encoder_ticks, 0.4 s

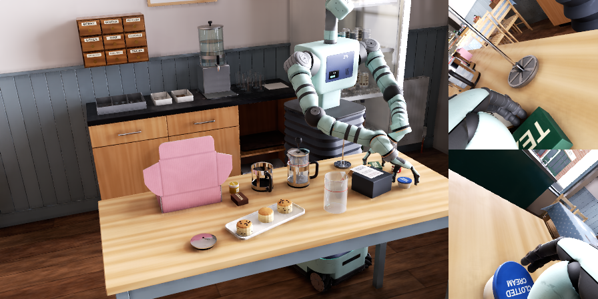R joints 47 29 -48 59 65 -43 10, 608 -145 27, 8 5 -100, 86 51 9, 74, tips 13 -4 104, 18 82 105, 3 83 105. L joints 58 -2 -53 42 108 -87 -61, 413 -102 21, 0 0 -100, 57 82 0, 64, tips 13 -1 104, 18 -77 105, 3 -78 105. Torso joints 340. Base. Camera 1656 -1641 897, -79 48 -38, 53 84 -6
2587,2374,1507,2716,2790,1564,2158,74,13,-4,104,18,82,105,3,83,105,2704,2027,1447,2520,3274,1060,1352,64,13,-1,104,18,-77,105,3,-78,105,340,0,0,2048

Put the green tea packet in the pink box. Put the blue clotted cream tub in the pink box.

2586,2362,1504,2692,2791,1581,2139,73,13,-3,104,18,81,105,3,82,105,2714,2025,1412,2494,3298,1091,1321,62,13,-3,104,18,-76,105,3,-76,105,341,0,0,2048
